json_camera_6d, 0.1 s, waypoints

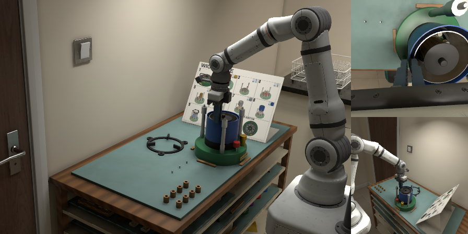R 159 8 1720, -3 92 39, 46 -33 82, 7. Base. Camera 815, 5 -93 -36
{"arm": {"position": [0.159, 0.008, 1.720], "rotation": [-0.887, -0.206, 0.414, 0.461, -0.332, 0.823], "gripper": 0.007}, "base": [0.000, 0.000, 0.000]}

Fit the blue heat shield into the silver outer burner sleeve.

{"arm": {"position": [0.140, -0.019, 1.731], "rotation": [-0.883, -0.210, 0.421, 0.469, -0.334, 0.818], "gripper": 0.024}, "base": [0.000, 0.000, 0.000]}
